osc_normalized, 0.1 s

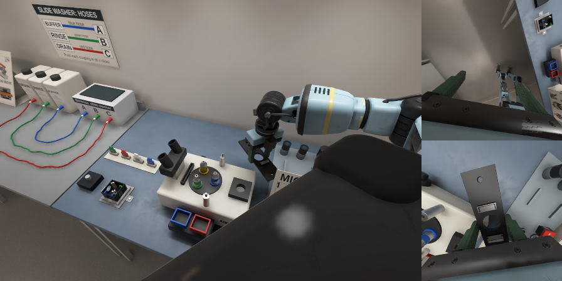R 395 -430 136, 0 0 -100, -16 -99 0, 56. L 348 326 405, 0 0 -100, 0 -100 0, 110. Base. Head -32 44. Camera 100 -44 654, 61 -38 -69, -53 -85 0

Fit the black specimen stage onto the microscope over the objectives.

[0.018, 0.163, 0.056, 0.000, 0.006, -0.173, 0.17, 0.000, 0.000, 0.000, 0.000, 0.000, 0.000, -1.00, 0.000, 0.000, 0.000, 0.000, 0.000]
